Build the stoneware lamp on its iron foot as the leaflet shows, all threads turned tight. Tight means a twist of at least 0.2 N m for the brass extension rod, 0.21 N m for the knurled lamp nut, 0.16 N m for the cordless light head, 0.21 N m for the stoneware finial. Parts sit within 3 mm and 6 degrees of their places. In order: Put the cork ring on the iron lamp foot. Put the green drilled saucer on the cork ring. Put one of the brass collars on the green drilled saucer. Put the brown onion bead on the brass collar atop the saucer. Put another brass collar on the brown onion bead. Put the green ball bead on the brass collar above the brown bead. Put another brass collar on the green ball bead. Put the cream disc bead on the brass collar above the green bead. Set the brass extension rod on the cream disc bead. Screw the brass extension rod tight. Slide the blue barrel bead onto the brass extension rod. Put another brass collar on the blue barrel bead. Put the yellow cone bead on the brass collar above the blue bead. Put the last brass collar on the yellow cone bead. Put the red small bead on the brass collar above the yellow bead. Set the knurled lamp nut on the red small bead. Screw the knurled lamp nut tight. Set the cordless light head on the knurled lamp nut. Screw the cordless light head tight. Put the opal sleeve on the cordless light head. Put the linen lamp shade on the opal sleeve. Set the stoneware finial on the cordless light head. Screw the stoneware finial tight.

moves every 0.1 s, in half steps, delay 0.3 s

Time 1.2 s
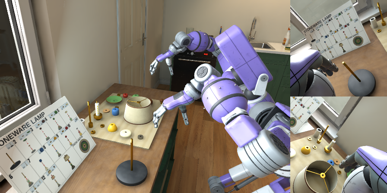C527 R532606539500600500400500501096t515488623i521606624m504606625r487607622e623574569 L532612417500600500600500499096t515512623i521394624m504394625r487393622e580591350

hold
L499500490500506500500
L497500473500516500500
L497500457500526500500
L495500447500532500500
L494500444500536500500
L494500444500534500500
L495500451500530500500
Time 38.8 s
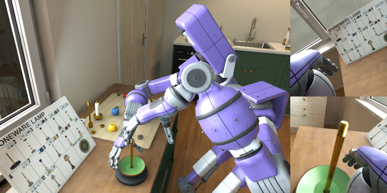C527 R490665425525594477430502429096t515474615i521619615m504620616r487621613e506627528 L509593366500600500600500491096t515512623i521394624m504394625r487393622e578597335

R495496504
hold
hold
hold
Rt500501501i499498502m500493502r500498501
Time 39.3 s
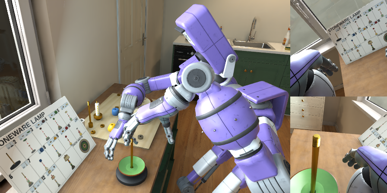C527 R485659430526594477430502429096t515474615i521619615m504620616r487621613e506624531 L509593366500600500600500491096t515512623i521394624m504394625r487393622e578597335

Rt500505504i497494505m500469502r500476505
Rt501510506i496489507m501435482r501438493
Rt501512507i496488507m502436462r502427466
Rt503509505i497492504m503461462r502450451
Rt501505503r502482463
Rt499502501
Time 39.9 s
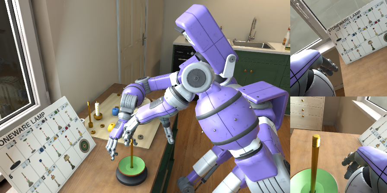C527 R485659430525594477430502429094t515481620i517612621m504567609r488573613e506623531 L509593366500600500600500491096t515512623i521394624m504394625r487393622e578597335

Rm500499495r500500495
R503498504t499507501i500497501
R513492530499492502500t499513502i500492502m500500497
R522486560500484500500t500515500i500489502
R531480584498478499500t500512495i500488500
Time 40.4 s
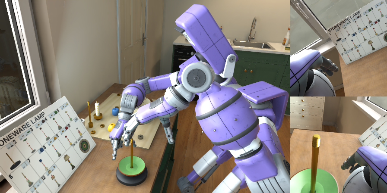C527 R485659430525594477430502429072t515488623i515606624m506544576r490540567e506623531 L509593366500600500600500491096t515512623i521394624m504394625r487393622e578597335

R536474596498474499500t500511489i500489494
R538472601500472500500t501511484i500489489
R536474600501470498500t501509487i501489483
R536474600501470498500t500506493i501490488
R538474601499472497500i501495494
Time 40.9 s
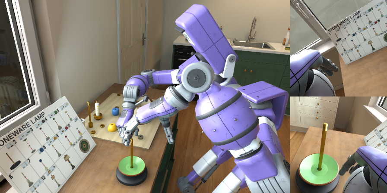C527 R492654449528594481443501418040t516510617i515587622m506544575r490540567e514617547 L509593366500600500600500491096t515512623i521394624m504394625r487393622e578597335

R538474601499472497500t500504499i500497499
R538472601501470498500t500502499i500498499r500500499
R537474598501472498500t500505499i500495499m500500498r500500498
R537476598501472498500t500501500i500499500m500500499r501500500
R536474600500470500500t500503499i500496499m500500499r500500499
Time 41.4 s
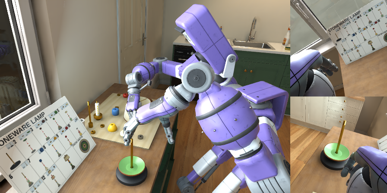C527 R502647477532594489467501406025t516519607i516575608m506544575r490540567e531603567 L509593366500600500600500491096t515512623i521394624m504394625r487393622e578597335

R536474600499472497500t501499500i500501500m500500501r500500501e563458519
R538474601499472497500e561464513
R539474599501472498500
R539474599501472498500
R538472601501470498500
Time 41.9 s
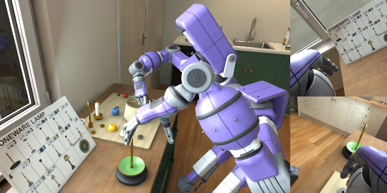C527 R512640505534594497492500400021t517522606i517572607m506544574r490540566e550587575 L509593366500600500600500491096t515512623i521394624m504394625r487393622e579596335

R536474600501470498500
R537474603501472498500
R538474601501472498500
R539476602501470498500
R538482601501472498500
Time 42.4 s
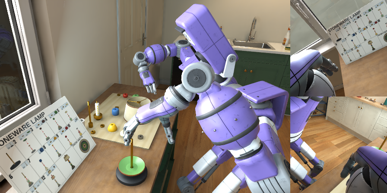C527 R522633532533594506518500402023t517521606i517573607m506544574r490540566e565578576 L509593366500600500600500491096t515512623i521394624m504394625r487393622e579597335

R536494596501474498500
R532520586501476498500e509472491
R526550569503480499500e494468490
R517572544503486499500
R508584523501492498500
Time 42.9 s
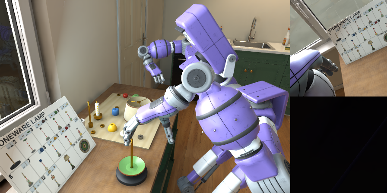C527 R532629559530594513542499409023t517521606i517573607m506544574r490540566e575574576 L509593366500600500600500491096t515512623i521394624m504394625r487393622e579597335

R501590510
R501590503
R500588500
R501588498
R500578500
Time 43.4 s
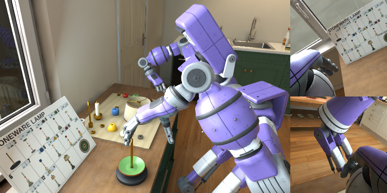C527 R535651568530594516550499413023t517521606i517573607m506544574r490540566e570574575 L509593366500600500600500491096t515512623i521394624m504394625r487393622e579597335

R500562500
R500532500
R500508500
hold
hold
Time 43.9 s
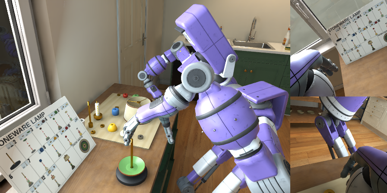C527 R536671568531594516550499413023t517521606i517573607m506544574r490540566e561581576 L509593366500600500600500491096t515512623i521394624m504394625r487393622e578597335

R507520504
R517538507
R517542507502498501500
R510538506
R503528502
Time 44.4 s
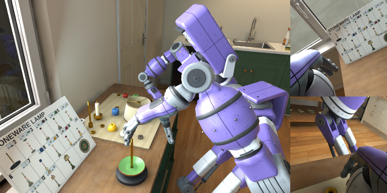C527 R537674568530594517550499413023t517521606i517573607m506544574r490540566e560582576 L509593366500600500600500491096t515512623i521394624m504394625r487393622e578597335

R500520500
hold
hold
Rt499500501i500500501
hold
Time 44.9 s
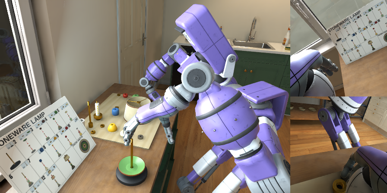C527 R539682569530594517550500414023t517521606i517573607m506544574r490540566e557585576 L509593366500600500600500491096t515512623i521394624m504394625r487393622e578597335

Rt500503501i500498501
Rt500505500i500495500
hold
Ri501495500
Rt500503500i501495500
Ri501495500
Rt500503500i500495500
Rt500504500i499500500
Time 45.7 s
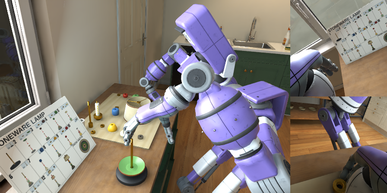C527 R538682570529594518550501414017t517524607i517568608m506544574r490540566e557585576 L509593366500600500600500491096t515512623i521394624m504394625r487393622e578597335

Rt500501499i500499499
Rt500503498i501496498m500500497r500500497
hold
Rm500500497r500500497
Rt499501500i500497499m500500497r500500497
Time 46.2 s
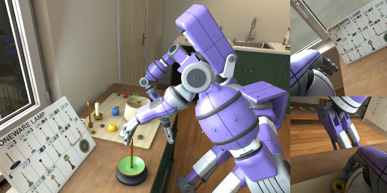C527 R538682569529594518550501414013t518526607i518564608m506544574r490540566e557585576 L509593366500600500600500491096t515512623i521394624m504394625r487393622e578597335

Rm500500497
Rr500501498
R500496500
R500468500
R499436497
